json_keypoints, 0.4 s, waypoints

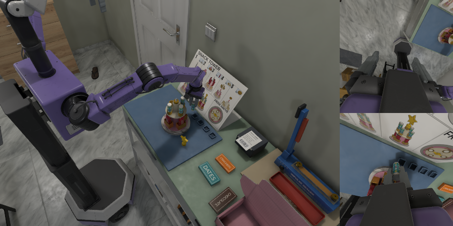R 625 -323 114, 0 0 -100, 41 -91 0, 21. L 443 226 543, 0 0 -100, 0 -100 0, 94. Base. Camera -56 -882 1056, 43 48 -76, 74 -67 0
{"right": {"points": [624.8, -322.7, 234.3, 617.2, -304.5, 114.2, 633.7, -341.5, 114.4]}, "left": {"points": [443.0, 225.4, 663.0, 443.1, 168.5, 543.0, 443.0, 282.5, 543.1]}, "base": [0.0, 0.0, 0.000]}

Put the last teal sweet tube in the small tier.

{"right": {"points": [585.8, -256.9, 323.3, 579.7, -248.9, 203.3, 592.1, -264.6, 203.3]}, "left": {"points": [442.8, 226.5, 662.8, 443.0, 169.5, 542.8, 443.0, 283.5, 542.8]}, "base": [0.0, 0.1, 0.000]}
